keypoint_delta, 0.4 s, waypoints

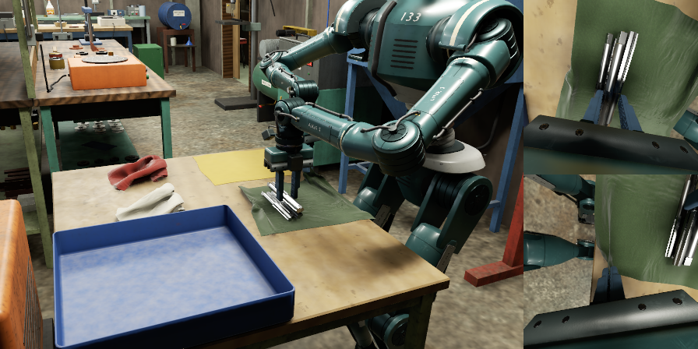R 136 471 1238, 8 99 -15, -73 -5 -69, 2. L 70 479 1071, -1 100 -1, 92 1 39, 29. Base. Camera 518, 1 37 93, 100 -2 0

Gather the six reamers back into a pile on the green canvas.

R500500500497500497504500503 L495499497491501497504501503 B500500500
